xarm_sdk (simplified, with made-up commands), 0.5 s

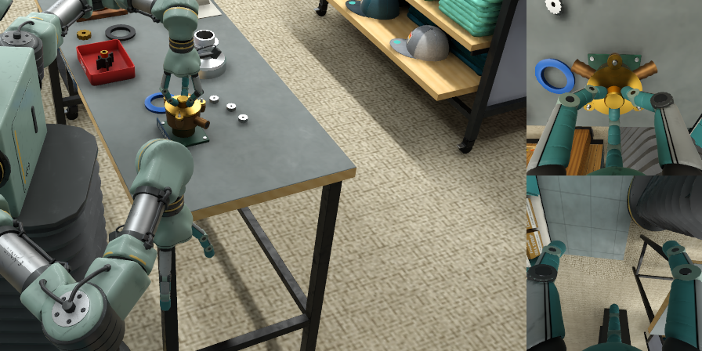R 386 -235 190, 0 0 -100, 0 100 0, 142, tips 0 -82 147, 71 41 147, -71 41 147. L 375 417 109, 0 0 -100, 81 -58 0, 24, tips 0 20 146, 17 -10 146, -18 -10 146. Base. Camera 478 -1132 1162, 6 76 -64, 100 -3 5
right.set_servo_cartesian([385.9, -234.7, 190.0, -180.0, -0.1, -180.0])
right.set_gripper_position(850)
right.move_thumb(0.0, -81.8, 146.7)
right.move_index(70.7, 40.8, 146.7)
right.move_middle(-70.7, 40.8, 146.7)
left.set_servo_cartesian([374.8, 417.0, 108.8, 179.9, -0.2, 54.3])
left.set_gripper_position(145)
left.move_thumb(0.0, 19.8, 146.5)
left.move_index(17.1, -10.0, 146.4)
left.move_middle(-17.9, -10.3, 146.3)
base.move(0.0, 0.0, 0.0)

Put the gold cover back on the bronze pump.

right.set_servo_cartesian([385.7, -235.1, 190.0, -180.0, -0.1, -180.0])
left.set_servo_cartesian([375.1, 417.0, 109.4, 179.9, -0.2, 54.3])
left.set_gripper_position(174)
left.move_thumb(0.0, 22.8, 146.5)
left.move_index(19.6, -11.9, 146.4)
left.move_middle(-21.2, -12.2, 146.7)
base.move(-0.1, 0.1, 0.0)
